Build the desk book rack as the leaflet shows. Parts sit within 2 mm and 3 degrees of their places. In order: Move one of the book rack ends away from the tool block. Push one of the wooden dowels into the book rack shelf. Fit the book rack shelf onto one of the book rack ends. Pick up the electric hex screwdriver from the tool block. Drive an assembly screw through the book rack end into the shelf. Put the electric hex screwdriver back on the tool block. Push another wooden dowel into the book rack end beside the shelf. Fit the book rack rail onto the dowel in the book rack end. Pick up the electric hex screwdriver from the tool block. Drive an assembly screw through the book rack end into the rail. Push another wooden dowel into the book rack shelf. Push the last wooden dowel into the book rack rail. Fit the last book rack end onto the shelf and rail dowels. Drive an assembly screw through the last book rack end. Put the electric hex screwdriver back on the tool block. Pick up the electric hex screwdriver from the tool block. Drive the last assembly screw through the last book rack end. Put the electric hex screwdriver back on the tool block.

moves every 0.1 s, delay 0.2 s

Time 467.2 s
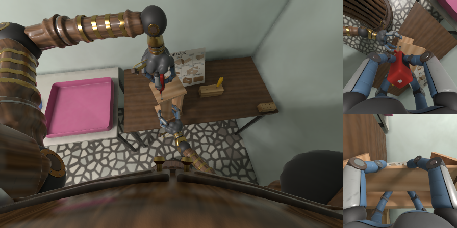C565 R487728361458500591565430530099t500438678i551487676m490556677r443510677e569672225 L483641360500600499400500506034t500527678i527499677m499473678r473501678e381576342

Rt498534489 Lt499468480
Rt498534489 Lt499468480
Rt498534489 Lt499468480r549493460
Rt498534489 Lt498468480
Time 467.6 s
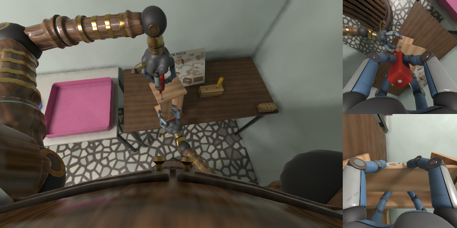C565 R487728361459500591565430530099t500438678i551487676m490556677r443510677e568672225 L482642359500600499400500506034t500527678i527499677m499473678r473501678e380577342

Rt498534489 Lt498468480i455510466
Rt498534489 Lt498468480
Rt498534489 L501500498t498468480m508546467
Rt498534489 L501502498t498468480
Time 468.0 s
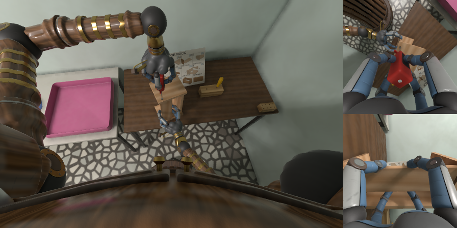C565 R487728361459500591565430530099t500438678i551487676m490556677r443511677e568672225 L482642359500600499400500506034t500528678i527499677m499473678r473501678e380577342

Rt498534489 L500504498t498468480
Rt498534489 L500505498t498468480
Rt498534489 L500506498t498468480
Rt498534489 Lt498468480
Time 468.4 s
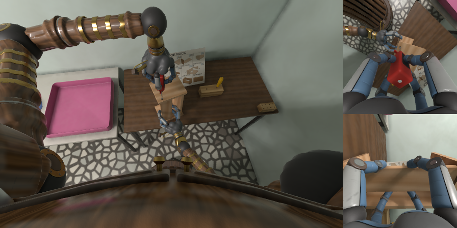C565 R487728361459500591565430529099t500438678i551487676m490556677r443510677e568672225 L483642360500600500400500506034t500527678i527499677m499473678r473501678e380577342

Rt498534489 L499507498t498468480
Rt498534489 Lt498468480r549492460
Rt498534489 Lt500466478i455501466m501547464r547499464
Rt498534489
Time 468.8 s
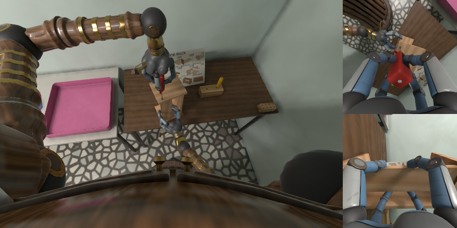C565 R487728361459500591565430529099t500438678i551487676m490556677r443511677e568672226 L482642360500600500400500506034t500527678i527499677m499473678r473501678e380577342

Rt498534489
Rt498534489 L501506498499503500500i462509471m514546465r551491463
Rt498533489r545466479 Lt499468479i466514473m521546465r553487462
Rt498533489 L501506497t499469480i467516474m523546466r553485462
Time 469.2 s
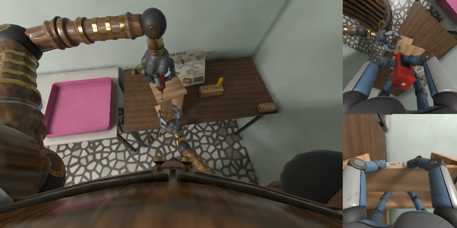C565 R487728361459500591566430529099t500438678i551487676m490556677r443511677e568672225 L482643360500600500400500506031t500525677i517490674m483474676r467510679e380577342

Rt498534489 Lt499469479i467517473m523546465r553485461
Rt498534489 L501507497i464510471m516546466r553491463
Rt498534489
Rt498534489
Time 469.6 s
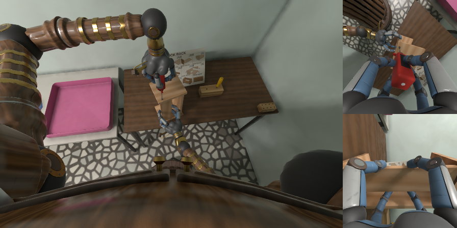C565 R487728361459500591565430530099t500438678i551487676m490556677r443511677e568672225 L482643360500600501400500507032t500526677i519491674m485474677r468508679e380577342

Rt498534489
Rt498534489
Rt498534489
Rt498534489 L500507498
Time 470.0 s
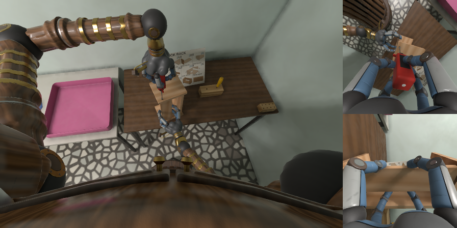C565 R487728361459500591565430530099t500438678i551487676m490556677r443511677e568672226 L482643360499600501400499506031t500525676i516488673m480474676r467511679e380578343

Rt498533489
Rt498534489
Rt498534489 Lt500470481i468512474
Rt498534489
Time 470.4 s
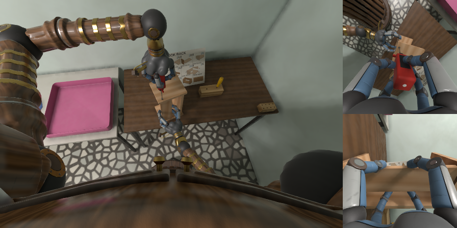C565 R487728361459500591565430530099t500438678i551487676m490556677r443511677e568672225 L482643360499600501400499506030t500524676i514487672m478475675r466512679e380578342

Rt498534489 L501506497
Rt498534489
Rt498534489
Rt498534489 L501506496498502499500
Rt498534489 L501507494500502499500
